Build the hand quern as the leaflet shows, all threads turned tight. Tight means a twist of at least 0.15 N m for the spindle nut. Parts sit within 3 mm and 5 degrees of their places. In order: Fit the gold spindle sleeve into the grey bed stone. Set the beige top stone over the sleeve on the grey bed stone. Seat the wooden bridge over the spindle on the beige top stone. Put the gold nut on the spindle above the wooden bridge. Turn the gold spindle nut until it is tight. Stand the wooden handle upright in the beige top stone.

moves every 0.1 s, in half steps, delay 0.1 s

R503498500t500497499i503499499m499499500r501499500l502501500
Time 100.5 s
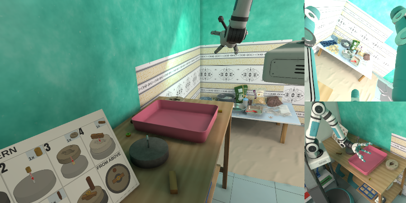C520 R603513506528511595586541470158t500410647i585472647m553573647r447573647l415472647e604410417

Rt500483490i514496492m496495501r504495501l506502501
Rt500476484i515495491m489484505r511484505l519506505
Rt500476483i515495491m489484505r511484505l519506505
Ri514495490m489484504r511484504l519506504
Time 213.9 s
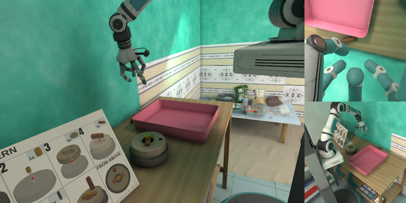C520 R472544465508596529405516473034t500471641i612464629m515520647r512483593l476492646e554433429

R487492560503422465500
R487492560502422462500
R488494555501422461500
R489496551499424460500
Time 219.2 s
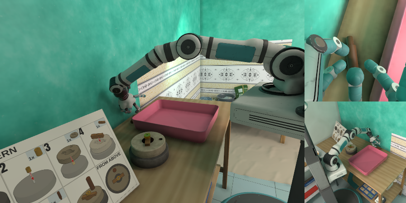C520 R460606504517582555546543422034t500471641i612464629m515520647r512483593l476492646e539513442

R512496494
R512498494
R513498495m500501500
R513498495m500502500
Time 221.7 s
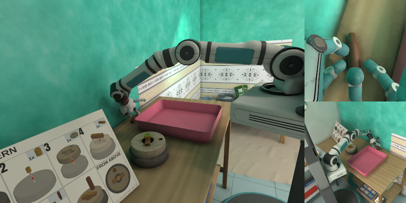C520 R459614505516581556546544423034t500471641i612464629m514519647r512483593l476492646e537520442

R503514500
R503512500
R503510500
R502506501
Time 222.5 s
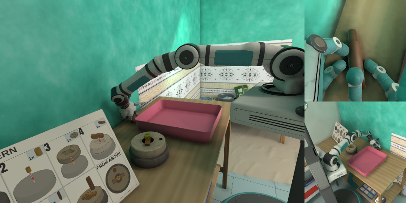C520 R459618505516581556546544423034t500471641i612464629m514519647r512483593l476492646e537523442

Rm495494500l508502500
hold
Rm495494500l508503500
Rm495493500l508503500
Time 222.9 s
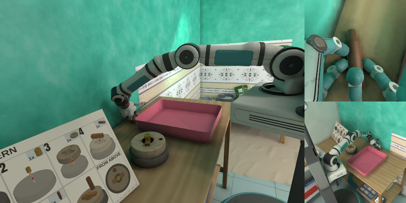C520 R459618505516581556546544423031t500471641i612464629m512516648r512483593l481493648e537523442

Rl507504500
Rm494494500
Rm492494498l507506499
Rm491493497l508508497
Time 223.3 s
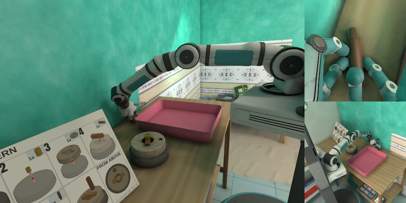C520 R459618505516581556546544423030t500471641i612464629m512515651r512483593l483493650e537523442

Rt500497503
hold
hold
R504494501
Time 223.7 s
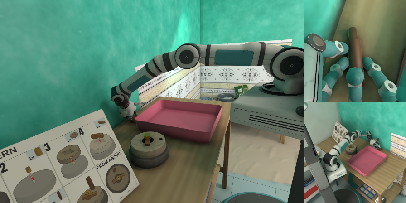C520 R459618505516581556546544423032t500468644i612464629m512515652r512483593l483494651e537523442

R506486499
R506472499
R507458497
R508452496
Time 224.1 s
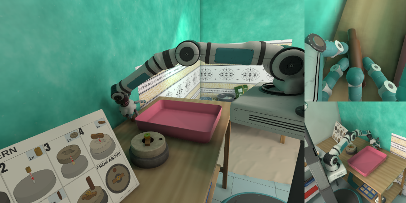C520 R459613505516581556546544423032t500468644i612464629m512515652r512483593l482495651e538517442

R507450497
R508446496
R509440494
R514430488
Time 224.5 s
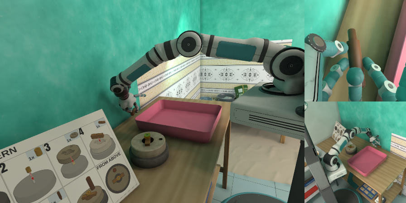C520 R460601504516581556546544423032t500468644i612464629m512515652r512483593l482495651e540508441

R521422481
R531420470
R542428458
R549448449
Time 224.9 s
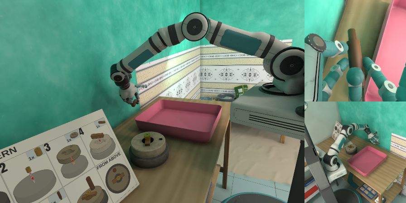C520 R466585497516581556546544423032t500468644i612464629m512515652r512483593l482495651e546491437

R548466446
R538482456
R527492472
R515498486
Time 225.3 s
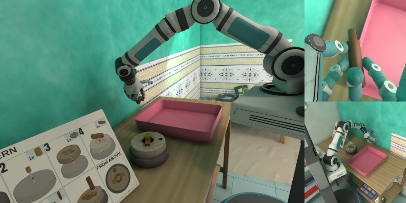C520 R475581488516581556546544423032t500468644i612464629m512515652r512483593l482495651e552481432

hold
hold
hold
Rt500471504
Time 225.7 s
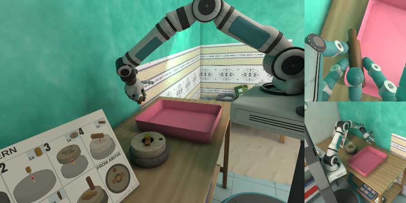C520 R475581487516581556546544423032t500468644i612464629m512515652r512483593l482495651e552480432

hold
Rt500471502
Rt500470496
Rt500470494
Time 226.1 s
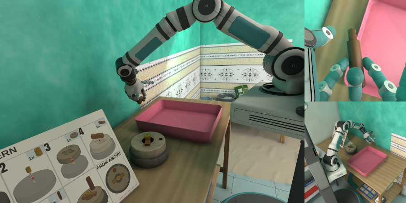C520 R475581487516581556546544423053t500437648i612464629m512515652r512483593l482495651e552481432

Rt500471492
Rt500480493
Rt500485494
Rt500489496
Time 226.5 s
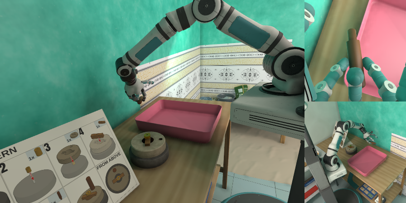C520 R475581487516581556546544423076t500403639i612464629m512515652r512483593l482495651e552481432

Rt500491497
hold
hold
R507496490499500502500
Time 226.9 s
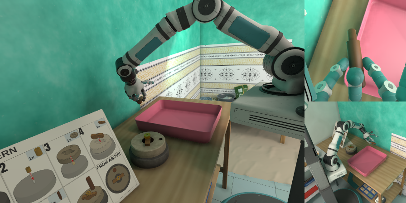C520 R475581487516581556546544423083t500392635i612464629m512515652r512483593l482495651e552481432

R511496478497502505500
R517494466487510515500
R522492455473518528500
R526492452459530540500
